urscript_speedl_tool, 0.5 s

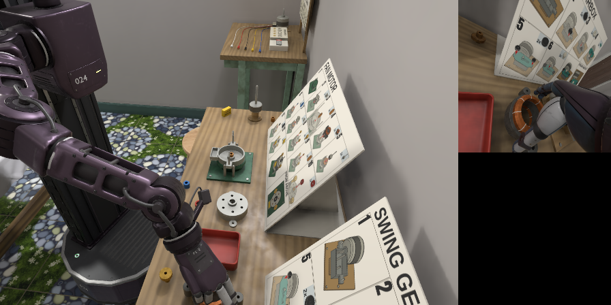R -29 533 258, 0 100 0, 68 0 -73, 81, tips 13 -10 103, 20 89 104, 6 89 105, -8 34 55, -18 32 50. Base. Camera 578, 0 63 78, 100 0 0

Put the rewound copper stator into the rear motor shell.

speedl(in_tool([0.000, 0.001, 0.022, 0.00, 0.00, 0.00]), a=5)
rq_move(1)
set_thumb([0.000, 0.000, 0.000])
set_index([0.000, 0.000, 0.000])
set_middle([0.000, 0.000, 0.000])
set_ring([0.000, 0.000, 0.000])
set_little([0.000, 0.000, 0.000])
set_base([0.000, 0.000, 0.000])
